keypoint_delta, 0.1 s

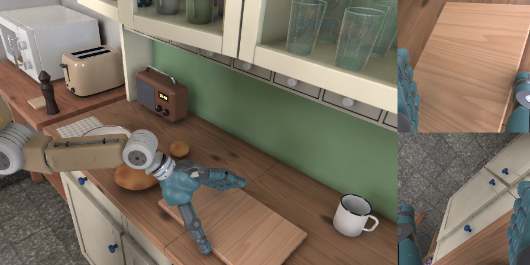R 79 570 141, 0 100 0, 0 0 100, 156, tips 0 -96 181, 43 93 184, 14 93 184, -14 93 184, -43 93 184. L 67 623 578, 71 70 -6, -37 30 -88, 156, tips 0 98 180, 43 -93 183, 14 -93 183, -14 -93 183, -43 -93 183. Camera 676, 2 55 84, 100 -3 0

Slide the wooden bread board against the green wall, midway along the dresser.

R500500500499500499499500499 L513500522499500499501498498t500499501
